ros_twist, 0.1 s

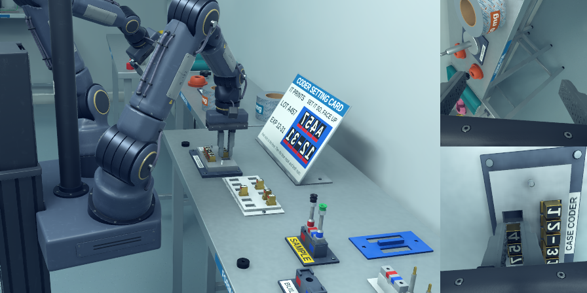R 402 -18 41, 0 0 -100, -98 21 0, 15. L 348 409 208, 58 41 -71, -74 -11 -66, 110. Base. Camera -262 -1289 602, 42 83 -36, 90 -44 4

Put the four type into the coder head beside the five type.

right_twist: {linear: {x: 0.000, y: 0.000, z: 0.000}, angular: {x: 0.00, y: 0.00, z: 0.00}}
right_gripper: {position: 0.026}
left_twist: {linear: {x: 0.000, y: 0.000, z: 0.000}, angular: {x: 0.00, y: 0.00, z: 0.00}}
left_gripper: {position: 0.110}
cmd_vel: {linear: {x: 0.000, y: 0.000}, angular: {z: 0.00}}
